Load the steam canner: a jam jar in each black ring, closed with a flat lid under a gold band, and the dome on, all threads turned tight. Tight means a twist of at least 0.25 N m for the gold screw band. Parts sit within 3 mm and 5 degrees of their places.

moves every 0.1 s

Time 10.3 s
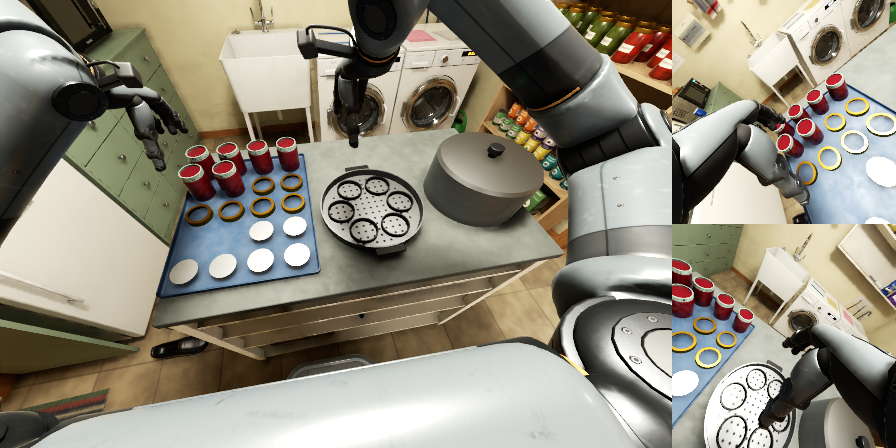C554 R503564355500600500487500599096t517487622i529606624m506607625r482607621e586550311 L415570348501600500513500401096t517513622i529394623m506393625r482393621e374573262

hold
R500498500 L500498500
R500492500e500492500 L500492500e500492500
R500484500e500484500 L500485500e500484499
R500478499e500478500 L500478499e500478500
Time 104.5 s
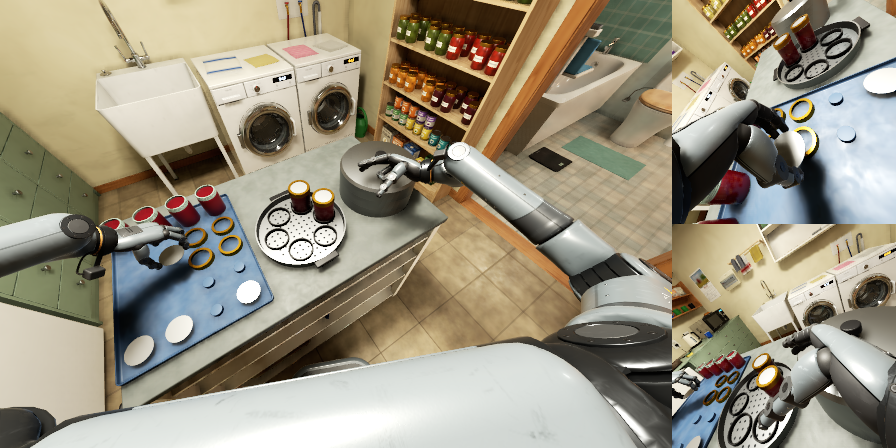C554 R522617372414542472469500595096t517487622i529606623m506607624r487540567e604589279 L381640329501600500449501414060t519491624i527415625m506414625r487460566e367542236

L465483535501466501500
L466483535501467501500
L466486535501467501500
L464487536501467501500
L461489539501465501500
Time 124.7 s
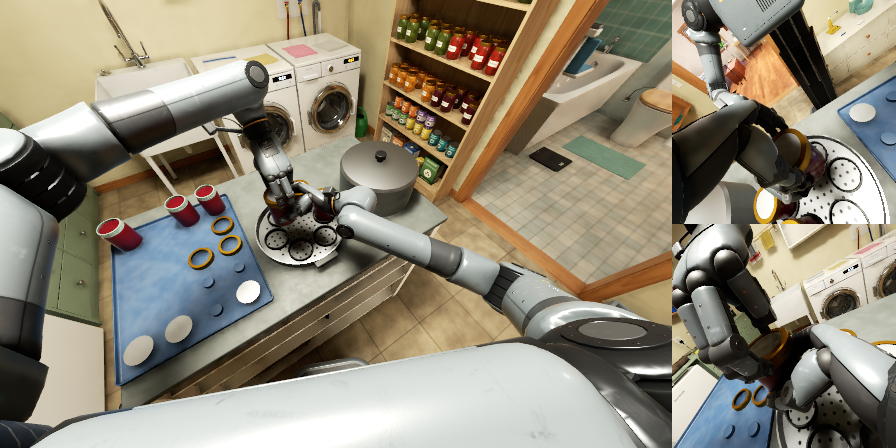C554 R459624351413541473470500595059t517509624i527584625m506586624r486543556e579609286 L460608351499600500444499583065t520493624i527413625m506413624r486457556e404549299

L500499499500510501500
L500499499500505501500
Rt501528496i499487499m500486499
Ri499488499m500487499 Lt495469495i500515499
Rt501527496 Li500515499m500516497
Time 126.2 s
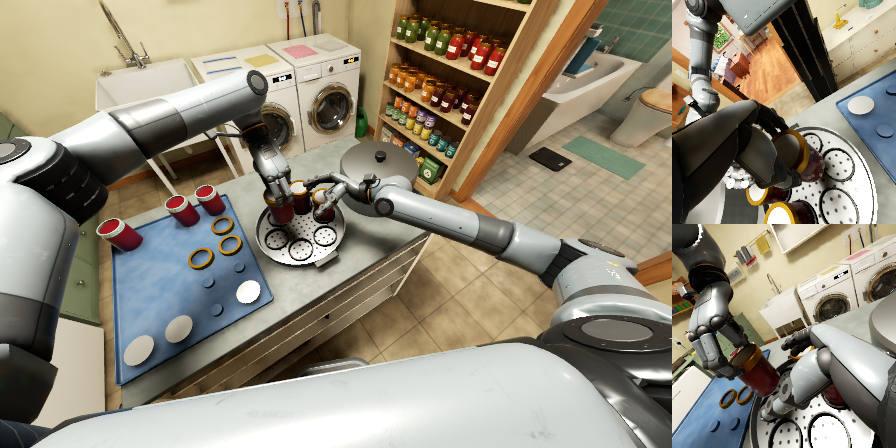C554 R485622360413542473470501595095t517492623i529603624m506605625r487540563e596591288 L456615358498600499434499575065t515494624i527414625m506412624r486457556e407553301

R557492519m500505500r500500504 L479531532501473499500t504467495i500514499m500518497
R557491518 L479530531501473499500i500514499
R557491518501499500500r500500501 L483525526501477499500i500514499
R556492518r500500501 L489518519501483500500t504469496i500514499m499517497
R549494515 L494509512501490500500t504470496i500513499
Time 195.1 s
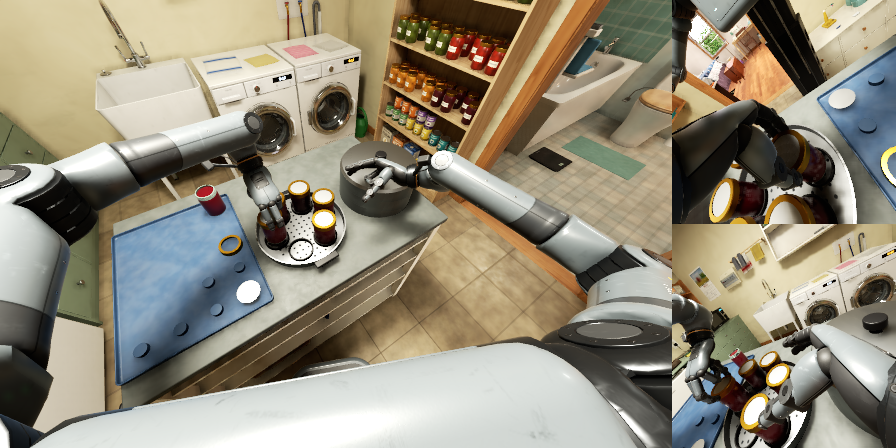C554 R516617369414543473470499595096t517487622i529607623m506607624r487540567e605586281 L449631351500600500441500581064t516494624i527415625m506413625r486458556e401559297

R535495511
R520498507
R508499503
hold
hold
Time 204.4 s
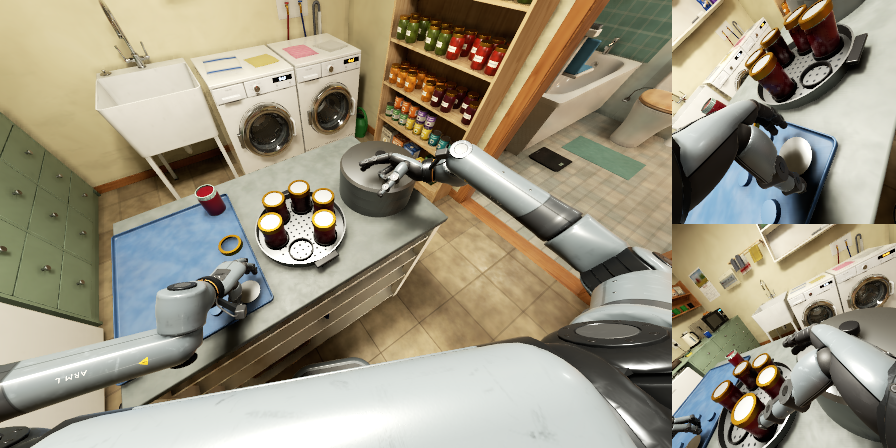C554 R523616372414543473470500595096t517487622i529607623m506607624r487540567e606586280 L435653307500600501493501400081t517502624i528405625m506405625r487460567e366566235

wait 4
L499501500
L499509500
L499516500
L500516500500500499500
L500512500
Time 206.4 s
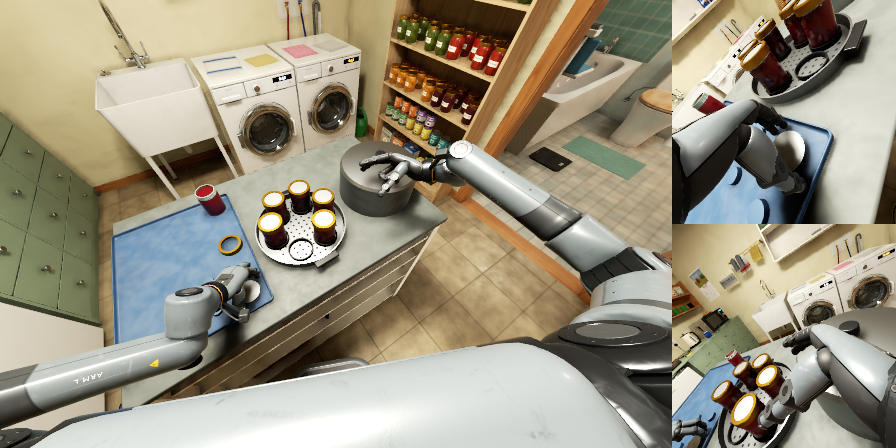C554 R523616372414543473470500595096t517487622i529607623m506607624r487540567e606586280 L435659308501600501493501400081t517502624i528405625m506405625r487460567e367571234

hold
Lt500498500i500501500m500503500
Lt501495500i500503500
hold
Lt501495500i500503500m500503500
Lt500496500i500503500
Lt500496500m500503500
Lt500496500i500503500m500503500
Li500503500
Lt501497500m500503500
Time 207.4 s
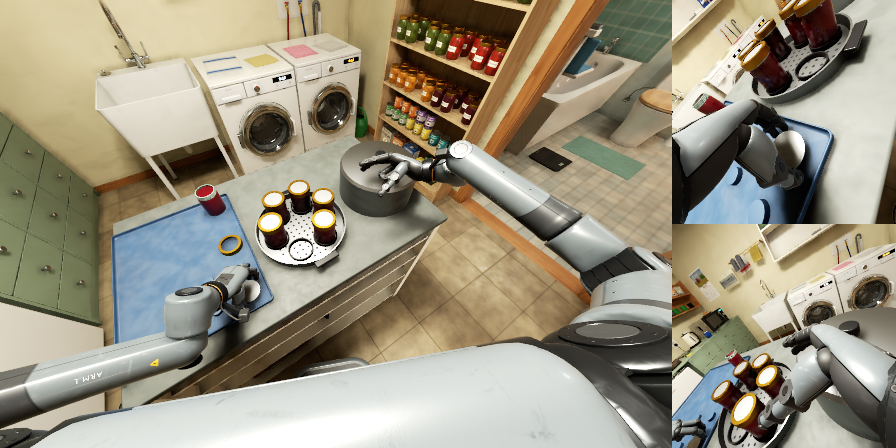C554 R523616372414543473470500595096t517487622i529607623m506607624r487540567e606586280 L435659308501600501493501400065t518492624i527412625m506412625r487460567e367571234

Li500503500m500503500
Lt501498500
Lt500497500i500503500m500503500
Lt500496500
L499499500i500503500
L494491509m500503500
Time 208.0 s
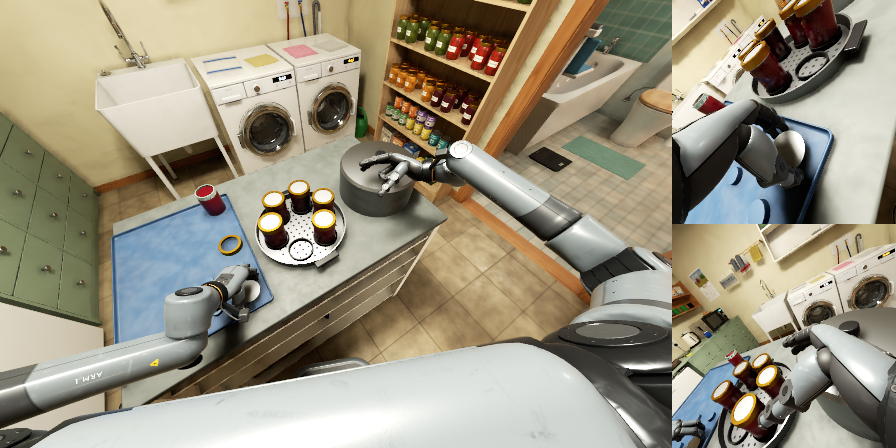C554 R523616372414543473470500595096t517487622i529607623m506607624r487540567e606586280 L434659308501600501493501400061t519491624i527414625m506414625r487460567e367571234

L488482521t500496500
L480477535500499500500
L472477545
L469477551500498500500
L468477552
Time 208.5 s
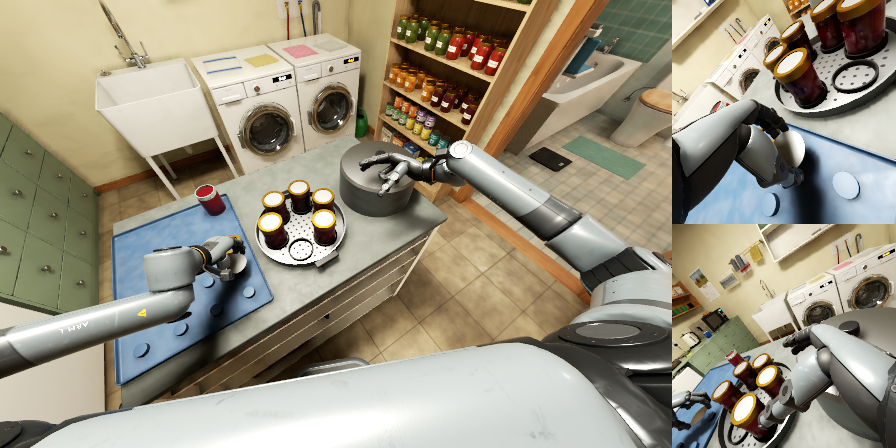C554 R523616372414543473470500595096t517487622i529607623m506607624r487540567e606586280 L423648327501600500495500400061t518491624i527415625m506414625r487460567e366563240

L468478551501498501500
L468478551501498501500
L468478552500498500500e504494525
L469479552500498500500e506496529
L468481552e507497528
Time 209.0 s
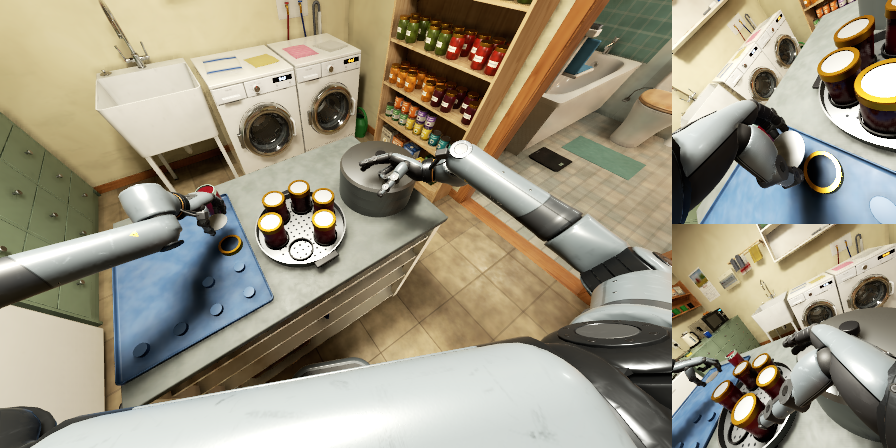C554 R523616372414543473470500595096t517487622i529607623m506607624r487540567e606586280 L406637356501600500498500400061t518491624i527415625m506414625r487460567e368559253

L467483552501498501500
L468487552501497501500
L469490550
L474495541
L481498530500499501500
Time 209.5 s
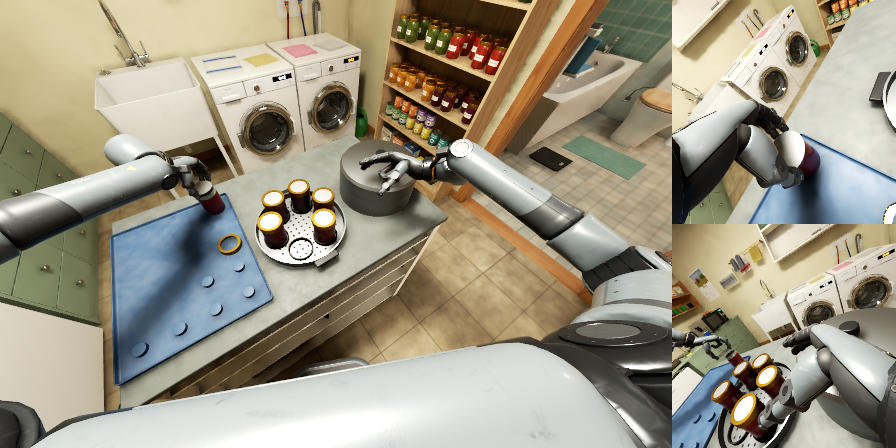C554 R523615372414543473470500595096t517487622i529607623m506607624r487540567e606585280 L391630383501600501500501400061t518491624i527415625m506414625r487460567e376561271

L490500515
L496500504
L499500499501499500500
L500500499
hold
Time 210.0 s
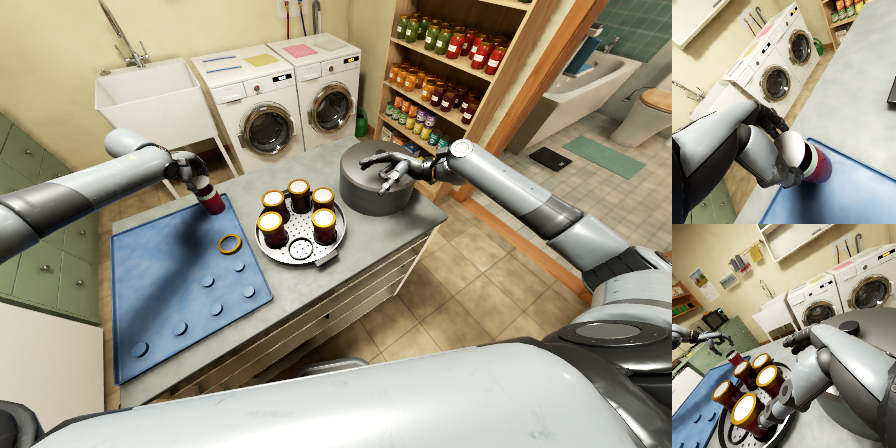C554 R523615372414543473470500595096t517487622i529607623m506607624r487540567e606585280 L388629387500600501502501400061t518491624i527415625m506414625r487460567e378562274

hold
hold
hold
hold
hold
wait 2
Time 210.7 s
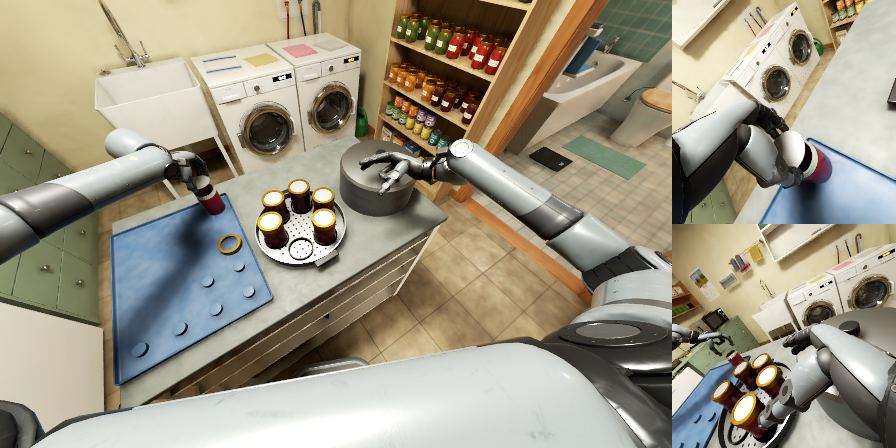C554 R523615372414543473470500595096t517487622i529607623m506607624r487540567e606585280 L388630387500600501502501400061t518491624i527415625m506414625r487460567e378562274

L501512499
L502522498
L501521499
L500513500
L500506500
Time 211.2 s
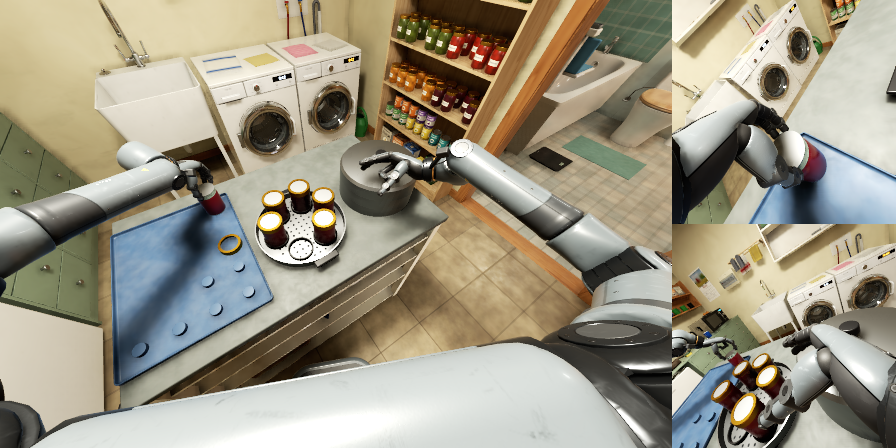C554 R523615372414543473470500595096t517487622i529607623m506607624r487540567e606585280 L389638386500600501502501400061t518491624i527415625m506414625r487460567e379566275

hold
hold
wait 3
Lt499504500i500497500m500497500
Lt499505500
Lt499506500
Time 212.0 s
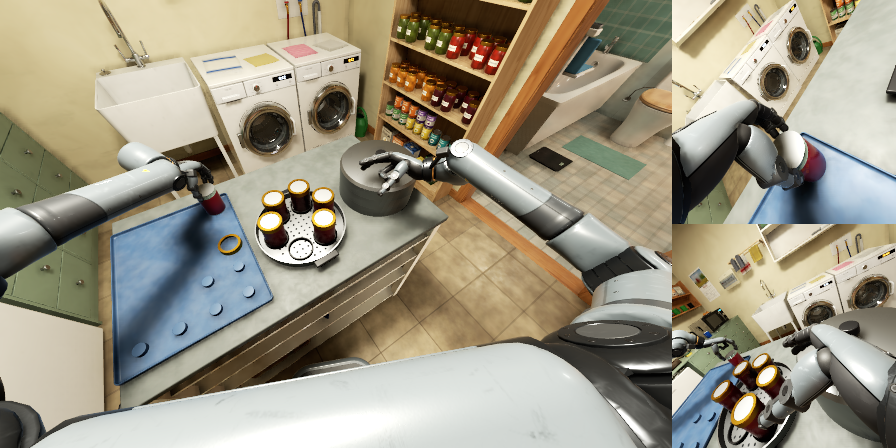C554 R523615372414543473470500595096t517487622i529607623m506607624r487540567e606585280 L388638387500600501502501400068t518496624i527412625m506412625r487460567e379566275

Li500497500m500497500
hold
Lt499502500i500498500m500498500
Li500498500m500498500
Li500498500
Lm500498500
Li500499500
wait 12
L504488494499498500500t500503500i500496500m500496500e496489496
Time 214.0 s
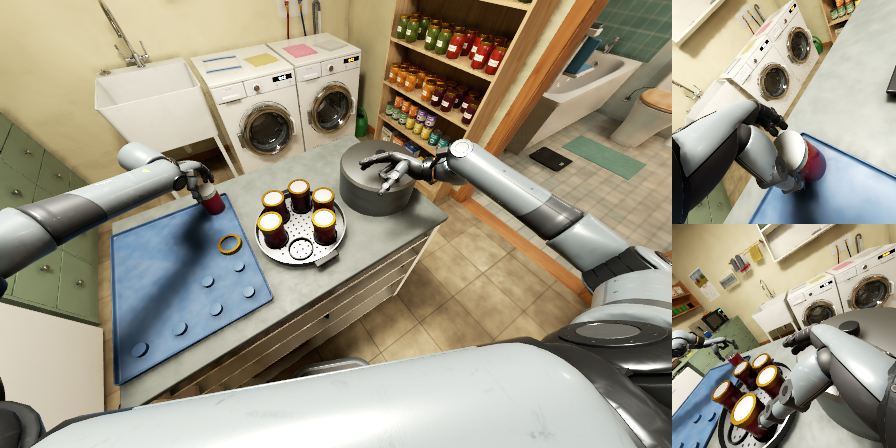C554 R523615372414543473470500595096t517487622i529607623m506607624r487540567e606585280 L389638386500600501502501400076t517499624i528408625m506407625r487460567e379566275

L508475486499495500500t500504500i500495500
L515471474500489500500
L523479462500485500500
L526497458500482500500
L526518458500481500500
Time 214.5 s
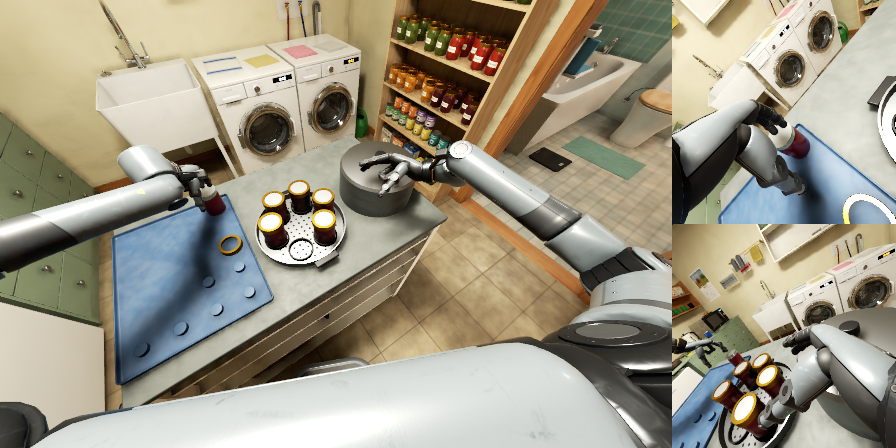C554 R523616372414543473470500595096t517487622i529607623m506607624r487540567e606586280 L399630369500600501527501404084t516503624i528403625m506404625r487460567e372561264

L525532461499482500500
L522538464499483500500
L521540466499484500500e502521496
L519537469500485500500e504520500
L516529476500489500500
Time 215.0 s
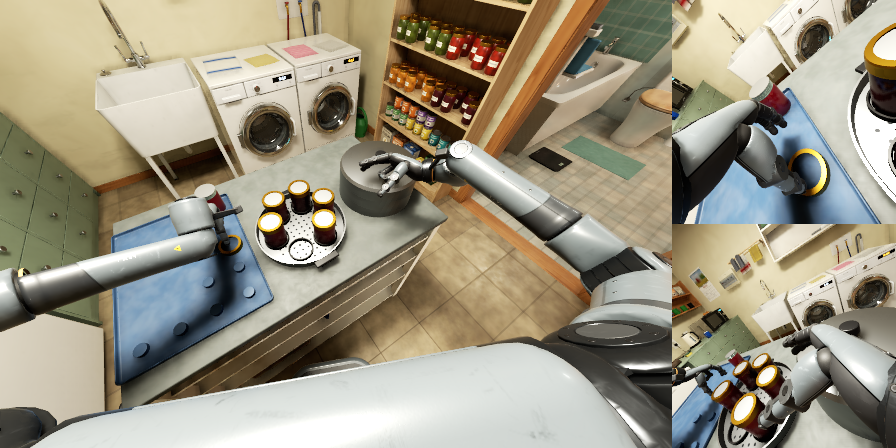C554 R523616372414543473470500595096t517487622i529607623m506607624r487540567e606586280 L409649350500600501555501416084t516503624i528403625m506404625r487460567e372570259

L510520483500493500500
L505510492499496499500
hold
L500500500500500500500
hold
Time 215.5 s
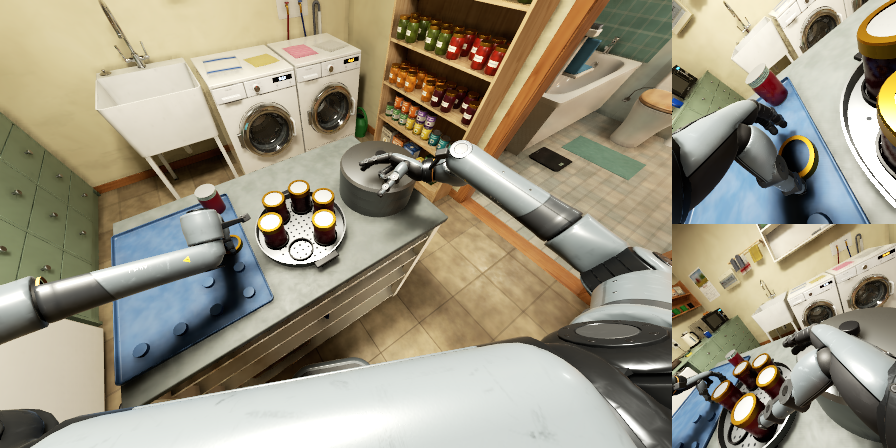C554 R523616372414543473470500595096t517487622i529607623m506607624r487540567e606586280 L411653347500600500559500419084t516503624i528403625m506404625r487460567e373574259

hold
hold
hold
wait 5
L501509499
L501517499500500499500
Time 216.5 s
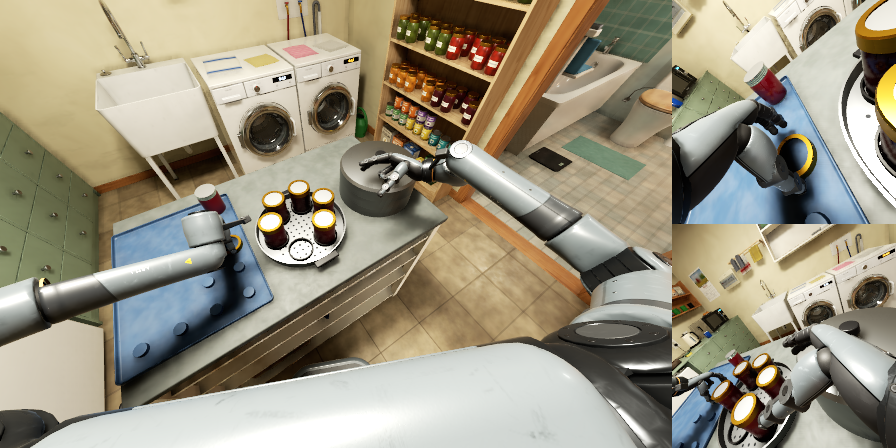C554 R523616372414543473470500595096t517487622i529607623m506607624r487540567e606586280 L412656347500600500559500419084t516503624i528403625m506404625r487460567e373575259

L500518499
L500514499
hold
L500502500
hold
L500500500
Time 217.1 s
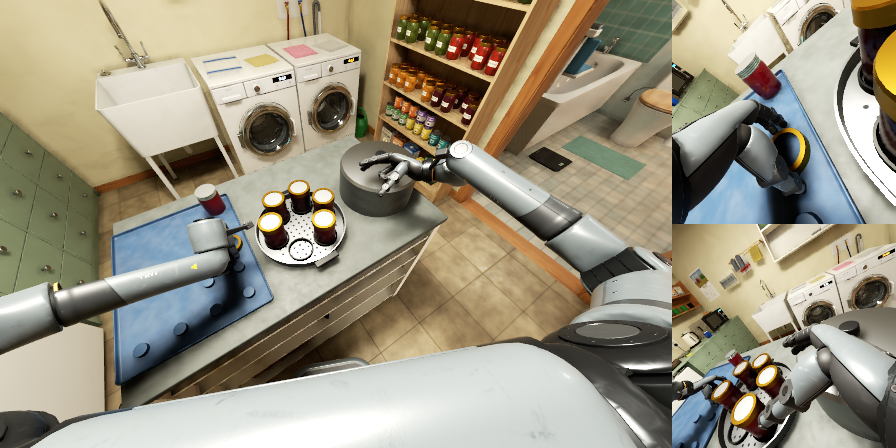C554 R523616372414543473470500595096t517487622i529607623m506607624r487540567e606586280 L412660347501600500559500419084t516503624i528403625m506404625r487460567e374578259

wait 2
Lt500499500i500501500m500501500
Lt500493500i499506500m500506500
Lt500489500i499511500m500511500
Lt500489500i499511500m500511500
Lt500498500i500501500m500501500
Lt501488500i500502500m500504499r500500498
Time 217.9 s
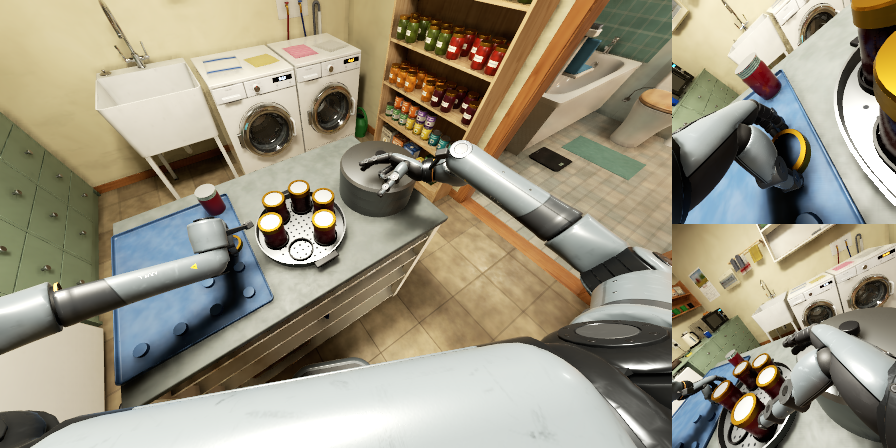C554 R523616372414543473470500595096t517487622i529607623m506607624r487540567e606586280 L412660347501600500559500419068t516496624i527412625m506412625r487460567e374578259

Lt502475498i499508500m500510498r500500497
Lt502468497i499514500m500515498r500500497
L500499500t502471497m500515498r500500497
L498489503500496500500t502468495i499517499m500519497r500500497
L496475507500491500500r500500497
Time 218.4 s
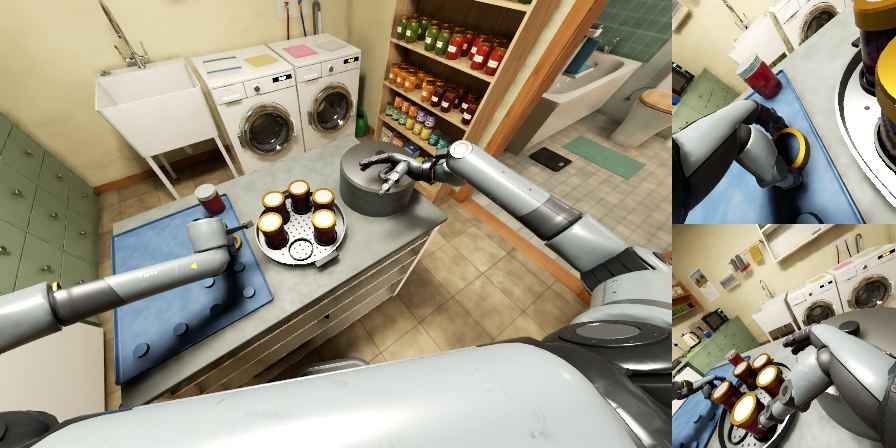C554 R523616372414543473470500595096t517487622i529607623m506607624r487540567e606586280 L411659348501600500561500420065t517492624i527412625m506411625r487460562e374577259

L491465516500483500500i499517499r500500497
L485460525500476500500e507492522
L480461533500473501500r500499497e513494531
L477464538500471501500e518497535
L476469541499470500500e525500540
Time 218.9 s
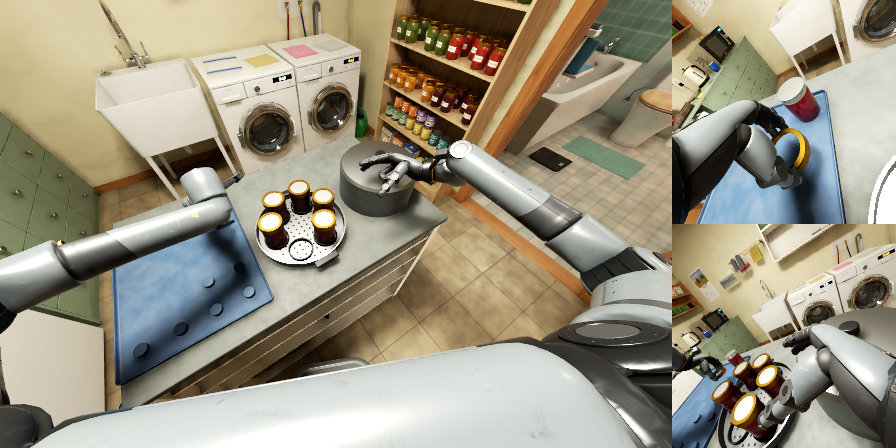C554 R523616372414543473470500595096t517487622i529607623m506607624r487540567e606586280 L403639362501600501588500453065t516493624i527413625m506411625r487459558e379574271

L474474543500469500500r500499499e531499543
L475481542500471501500
L476488540500473501500
L480493534500478501500e545491538
L485497525500484501500
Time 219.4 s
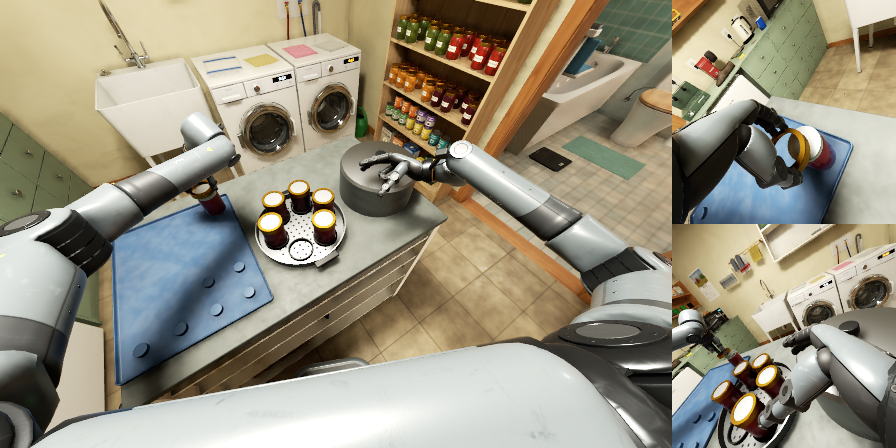C554 R523616372414543473470500595096t517487622i529607623m506607624r487540567e606586280 L391631383501600499600499502065t516493624i527413625m506411625r487458557e400572293

L490497515501491502500
hold
L498500501
hold
hold
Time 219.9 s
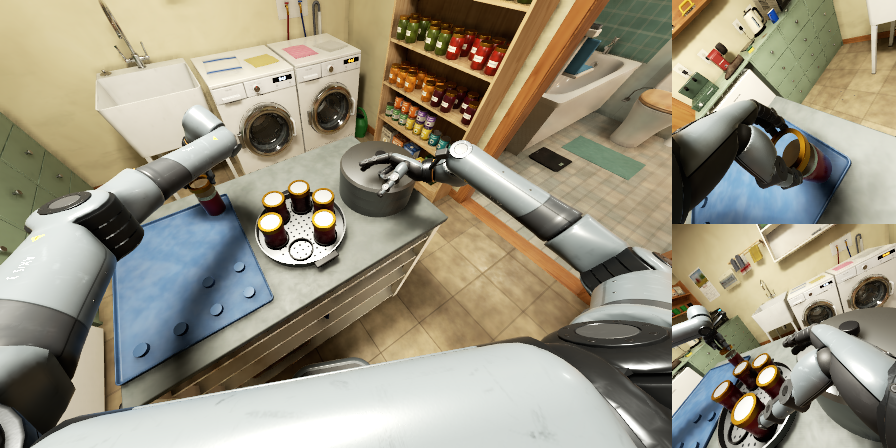C554 R523616372414543473470500595096t517487622i529607623m506607624r487540567e606586280 L388630387500600500599500510065t516493624i527413625m506411625r487458557e408571299

hold
hold
hold
hold
hold
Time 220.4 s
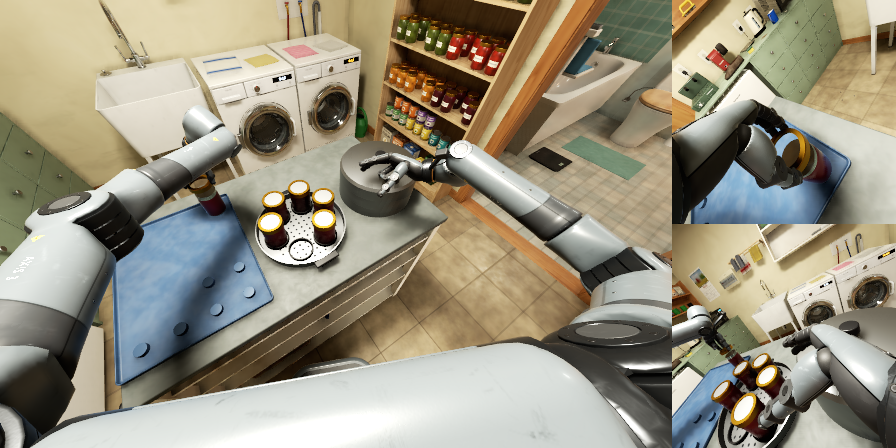C554 R523616372414543473470500595096t517487622i529607623m506607624r487540567e606586280 L388630387500600500600500510065t516493624i527413625m506411625r487458557e408571298

L500510500
L500519500
L500519500501500500500
L500512500
L500509499
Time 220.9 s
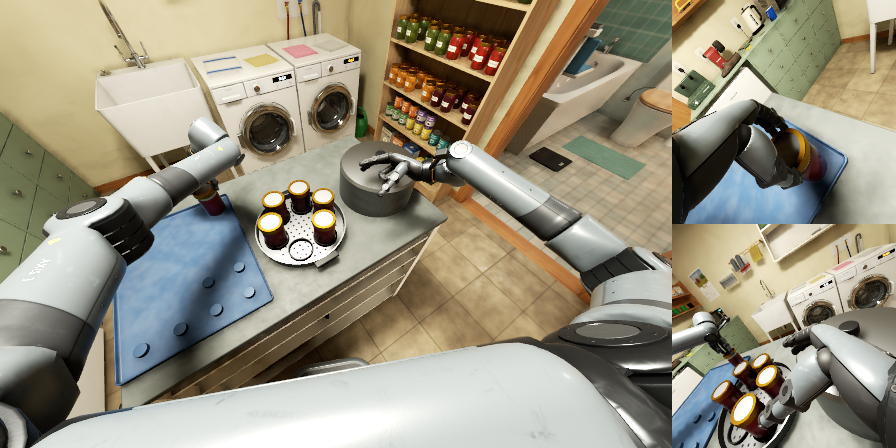C554 R523616372414543473470500595096t517487622i529607623m506607624r487540567e606586280 L388638387500600501600500510065t516493624i527413625m506411625r487458557e410574298

L501507500
L500503500
Lt503469495i499515499m500517497r500499500
Lt502470496i499515499
Lt502471496i499514499m500516497
Lt502472497m500515498
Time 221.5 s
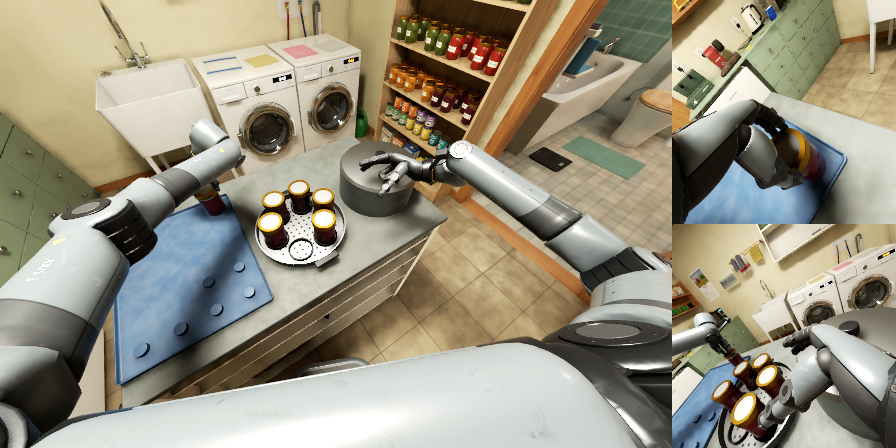C554 R523616372414543473470500595096t517487622i529607623m506607624r487540567e606586280 L388638388500600501600500510065t516493624i527413625m506412625r486457557e411575299

L500503500499505500500t502473497i499513500
L500502500499514500500t502474497i499512500m500514498
L500502500500524500500t502475497
L500503500500532500500e461498477
L500503500499539500500t503474497
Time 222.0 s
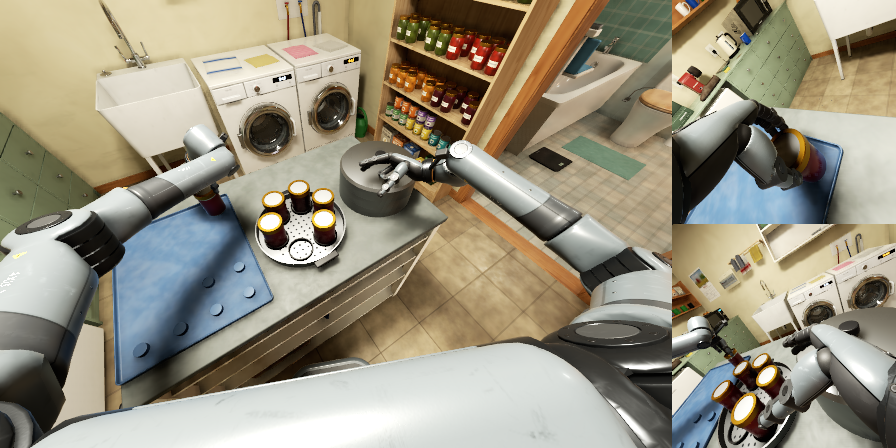C554 R523616372414543473470500595096t517487622i529607623m506607624r487540567e606586280 L388638388500600501598501478065t516493623i527413625m506412625r486457557e398575292

L500503500499545500500
L500503500499549500500e465489469
L500503500499550500500
L500503499500549499500
L500503499500549499500
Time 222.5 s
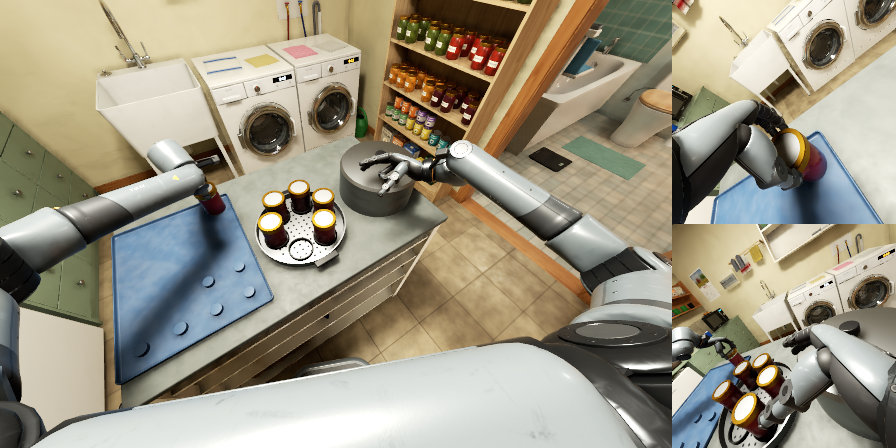C554 R523616372414543473470500595096t517487622i529607623m506607624r487540567e606586280 L388638388499600500545500411065t517493623i527413625m506412625r486457557e382569278

L500503500500545500500e492484495
L500503500500538500500
L499503500499533500500
L499503501499532500500
L499503501499533500500
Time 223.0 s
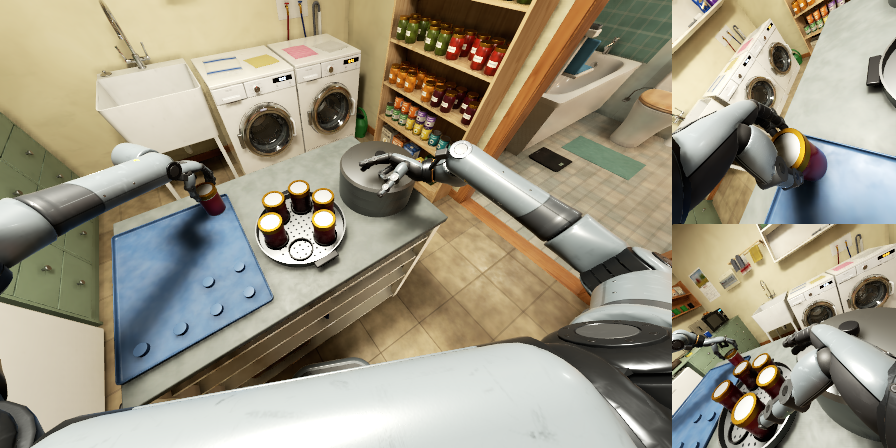C554 R523616372414543473470500595096t517487622i529607623m506607624r487540567e606586280 L388638387499600500476500403065t517494624i527413625m506412625r486457557e381565278

L500503501499533500500
L501503500499531500500e522519520
L501503500499527500500
L502503498499519499500t500474497
L502503498499510500500
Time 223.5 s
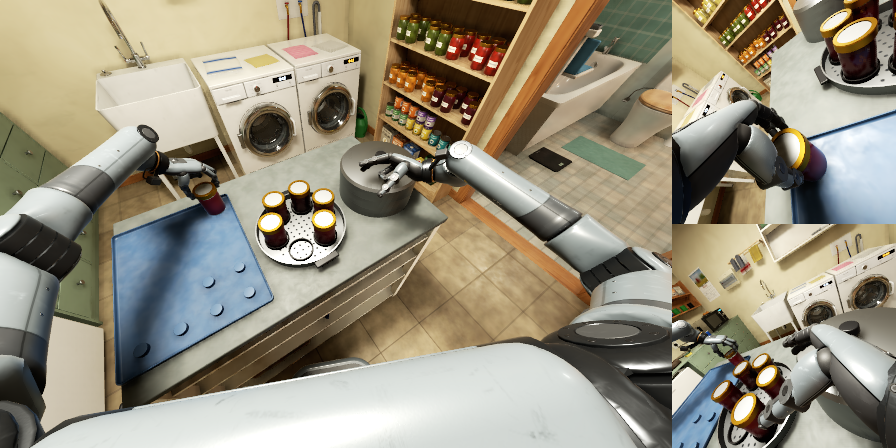C554 R523616372414543473470500595096t517487622i529607623m506607624r487540567e606586280 L388639387499600501433500426065t517493623i527413625m506412624r486457557e392571288

L502503499
hold
hold
hold
hold
hold
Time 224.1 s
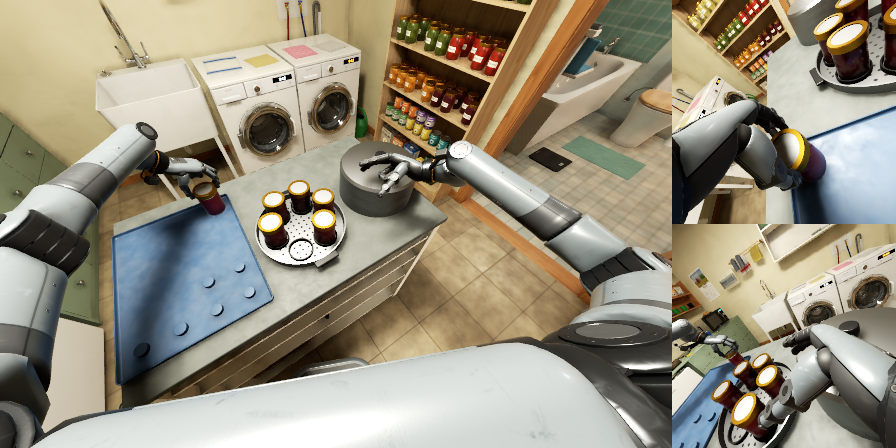C554 R523616372414543473470500595096t517487622i529607623m506607624r487540567e606586280 L388639387499600501431500428065t515494623i527413625m506412624r486457557e393571289

L506494497500494500500t504474497
L513484494500487500500
L518477491500483500500
L523474489500478500500
L528473487500474500500
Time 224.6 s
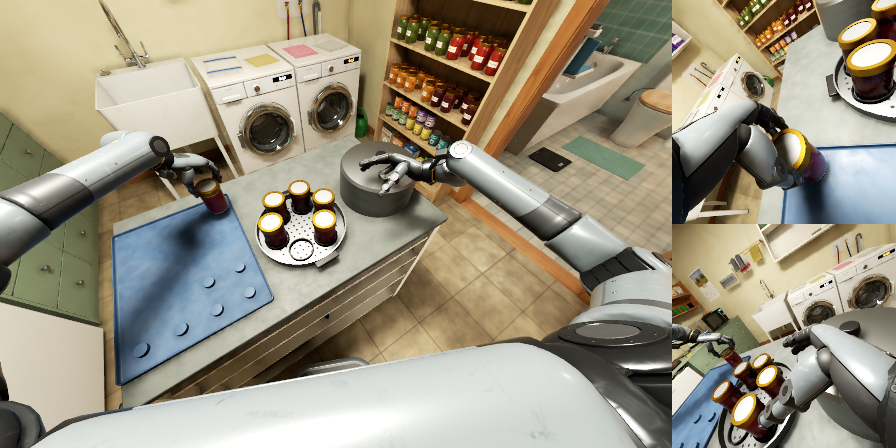C554 R523616372414543473470500595096t517487622i529607623m506607624r487540567e606586280 L396630383498600500455499411065t517493623i527413625m506412625r486457557e380565276

R499500499 L532474486501472499500
R489502496 L534475486501470499500
R478503492 L534476485500469499500
R471503490 L535473485501466499500
R465505487 L540470483501461500500
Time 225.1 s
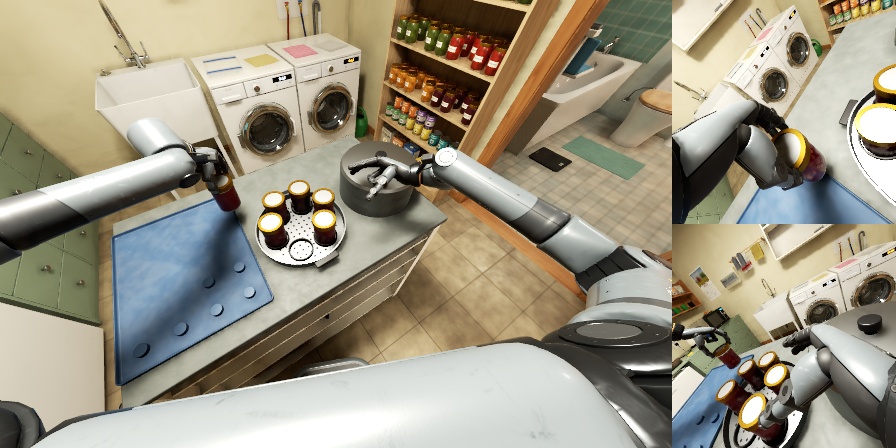C554 R513618369414543473470500595096t517487622i529607623m506607624r487540567e605586281 L414617374499600499513500401065t517493623i527413625m506412625r486457557e375559269

R459506485e496498509 L546467481501456500500t501474497
R457506485e494496513 L549469479501453500500
R457506485e492496515 L551476478500453500500
R456506485e490495517 L554486476499453500500e542506548
R456507485 L554495475499454500500e548494548
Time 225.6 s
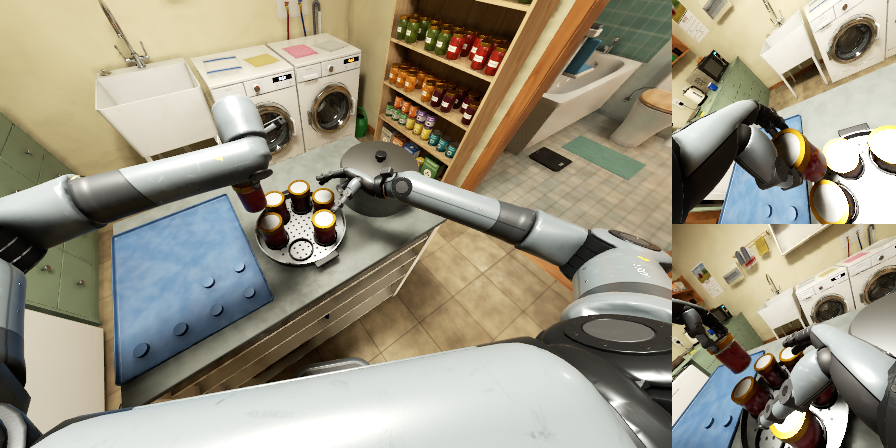C554 R489621361414543472470500595096t517487622i529607623m506607624r487540567e601585288 L441606361501600501584500446065t517493623i527413625m506412625r486457557e388562286

R456506484 L555501476499456500500e550471544
R458505484e479527503 L550502478499460500500e551457537
R465504487 L537501482499468501500e542463524
R474503491 L525500487499478501500e531478515
R486502495 L511500493498489500500e516491507
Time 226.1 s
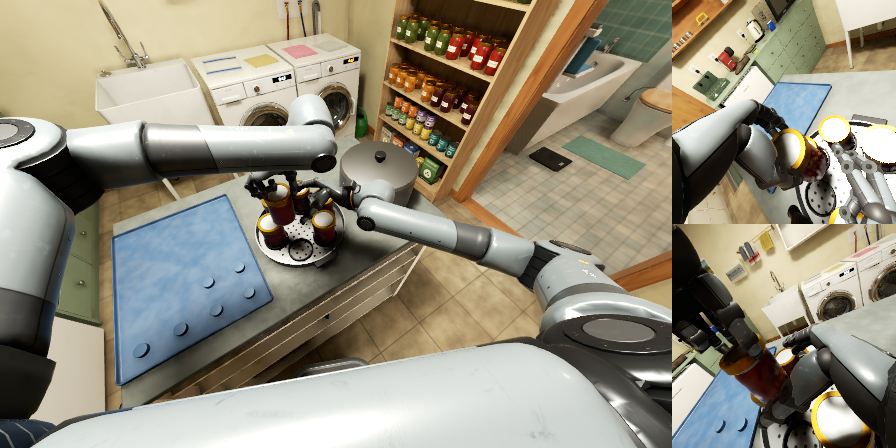C554 R470624355414542472469500595096t517487622i529607623m506607624r487540567e590596291 L460608352499600501600500501065t517493623i527413625m506412625r486457557e410548302

L503499497e505497502
Le501497500
hold
hold
hold
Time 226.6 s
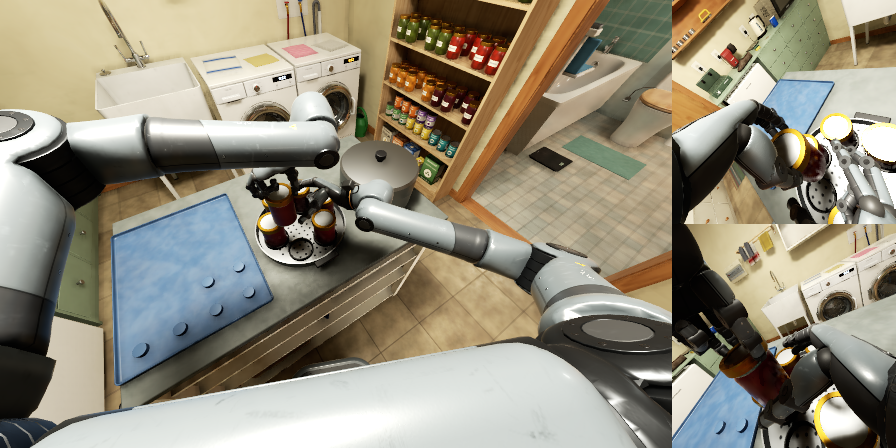C554 R470623355414542473470500595096t517487622i529607623m506607624r487540567e590597290 L461607351500600500600500502065t517493623i527413625m506412625r486457557e412546302

R500500499
hold
hold
hold
R487500494t500512502i499490502m500494501
R475501490499500500500t500517502i498484502m500488501
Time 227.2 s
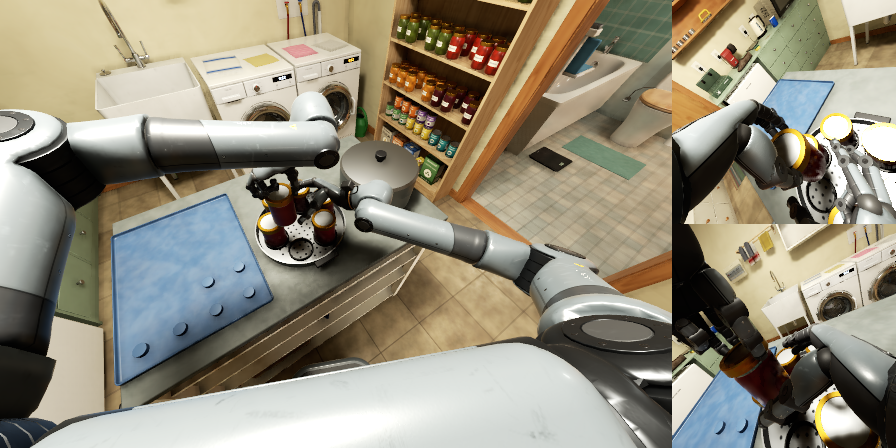C554 R466623353414542472469500595092t517494623i528600625m506603625r487540567e585602289 L460607351500600500600500502065t517493623i527413625m506412625r486457557e411546302

R475502490t500516501i499486501m500488500
R481501492499500500500t500511500i499490500m500489500
R490500495t499511500i499491500m500489500
Ri499490500m500488500
Rt500503500i500502500m500497500
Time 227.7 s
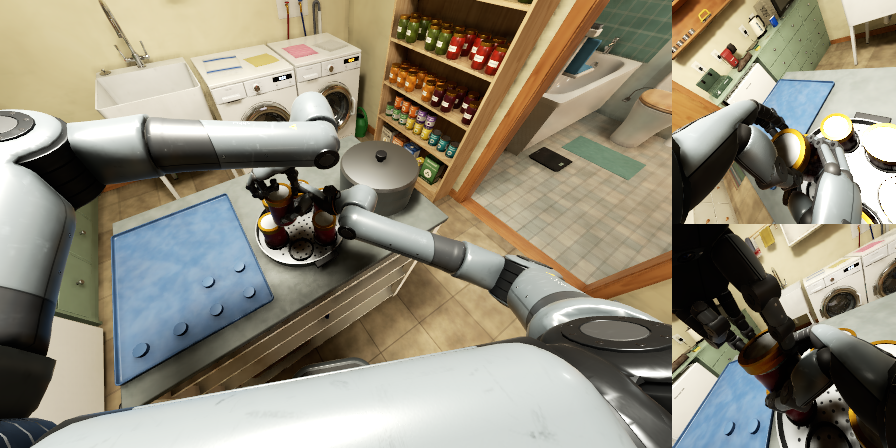C554 R460624351414542472469502595062t517508624i527585625m506588625r487540567e582606288 L461607351500600500600500502065t517493623i527413625m506412625r486457557e412546302

Rt501515499i500498500m500497499r500500499
Rt502527496i500492499m500492498r500500497
Rt502535493i499486499m500486497
Rt502533493i499486499r500500497
Rt503533493i499484499m500483498r500500497
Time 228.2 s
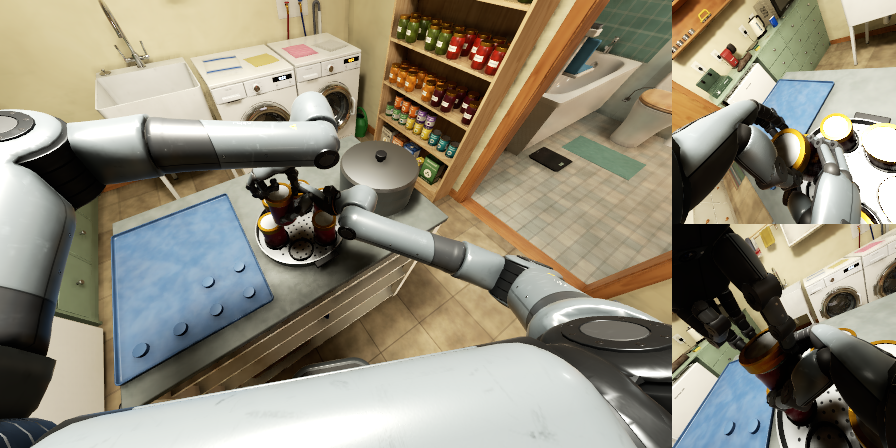C554 R460624351414542472469501595059t516512624i527586625m506589624r487540564e582606288 L461607352500600500600500502065t516493623i527413625m506412625r486457557e412546302

hold
Rr500500497
R500500500 L500498499500502500500
Rt504531494i499485499m500484498r500500497 L500498500500509500500e496488497
L500498500500517500500e495477495
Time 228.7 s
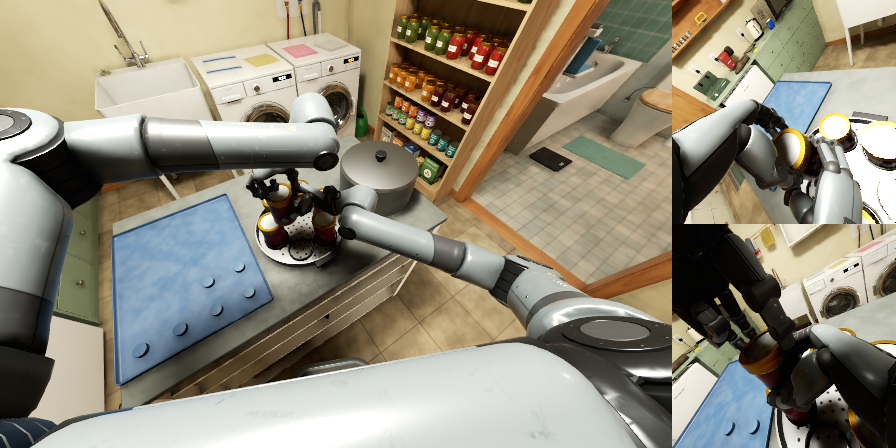C554 R460624351414542472469501595059t516512624i527586625m506589625r487540559e582606288 L461607352500600500600500496065t517493623i527413625m506412625r486457557e411544302

Rt503530494i499486499r500501498 L500497499500527500500
Rt503529494m500485498 L500498498500535500500e480488488
Rt502529494r500501499 L500498499500542500500
Rr500501499 L500498499500547500500e469491479
L499499499500549500500
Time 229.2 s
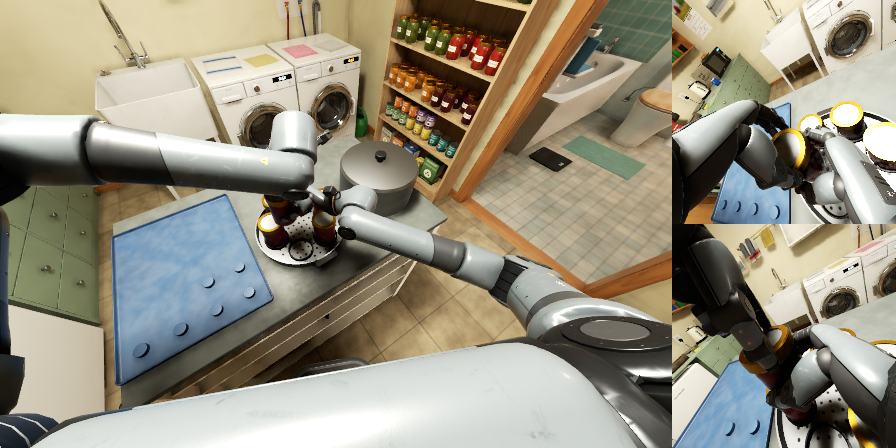C554 R460624351414542472470501595059t517512624i527586625m506589625r487542557e582606288 L461608352500600499575500434065t517493623i527413625m506412625r486457557e400537295

L500498499501550500500e466495471
L500498499501550500500
L500498499500550500500e469496467
Rt502528495i499487499m500486498r500501500 L499499499500550500500
L499498500501549500500e482494474
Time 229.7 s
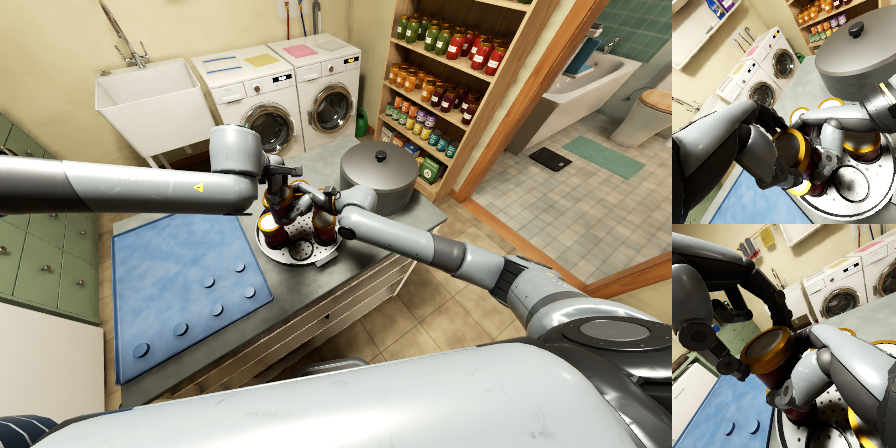C554 R460624351414542472469502595059t517512624i527586625m506589625r486542557e582606288 L461608351499600500492500400065t517493623i527413625m506412625r486457557e384536280

L500498500501545499500
L500498500500540499500
L500498500500537500500
L499498501500534500500
L499498501500532500500
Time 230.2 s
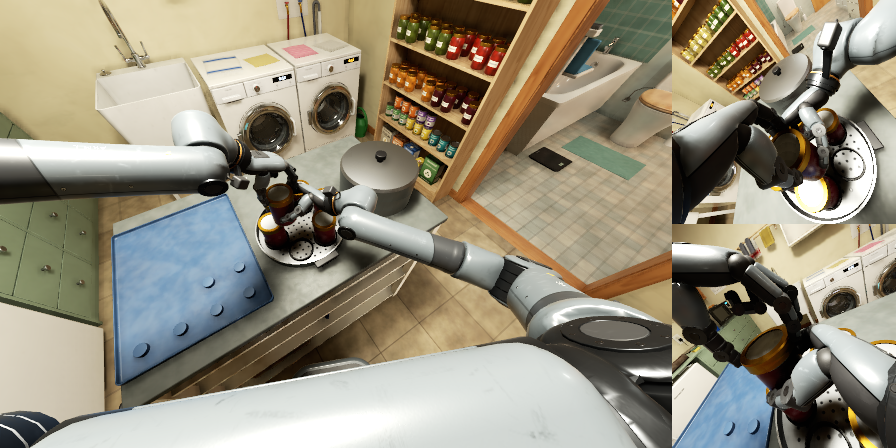C554 R460625351414542472470502595059t517512624i527586625m506589625r486543557e581606288 L461608351499600501426500433065t517493623i527413625m506412625r486457557e382531275

L500498501500533500500t500474497i500512499e500517508
L500499500500537500500e499536513
L499499500499540500500
L499499500499544500500t500475498i500511500
L501498500499548500500
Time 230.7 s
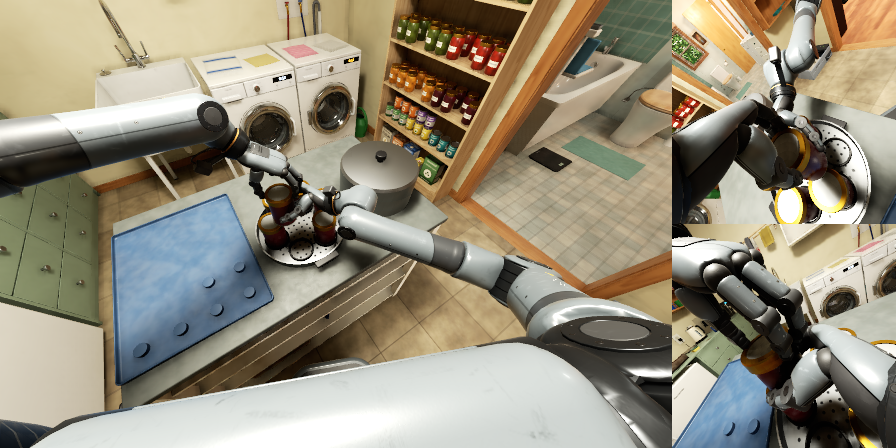C554 R460625351414542472470502595059t517512624i527586625m506589625r486543557e582606288 L461608351499600502400500498065t516493623i527413625m506412625r486457557e385543283

L501499499499550500500t500476498i500511500m500513499
L501499499499550500500t501474497i500512499m500514498e534512532
L501499499499547501500t501471497i500513500m500516498
L501498499499542501500t502471496i500513499e534501523
L500498499499535501500i500513500
